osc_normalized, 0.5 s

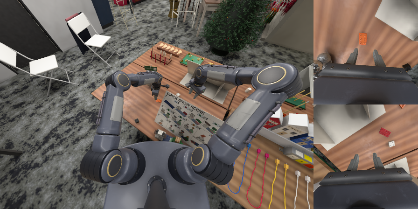R 516 -270 206, -1 1 -100, 87 50 0, 42. L 592 0 87, 0 0 -100, -97 24 0, 46. Base. Head 0 58. Camera 43 -1 835, 53 0 -85, 0 -100 0

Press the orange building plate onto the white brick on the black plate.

[0.242, -0.268, -0.482, 0.001, 0.008, -0.178, 0.23, 0.054, -0.081, -0.193, 0.000, 0.000, 0.000, 0.16, 0.000, 0.000, 0.000, 0.000, 0.000]
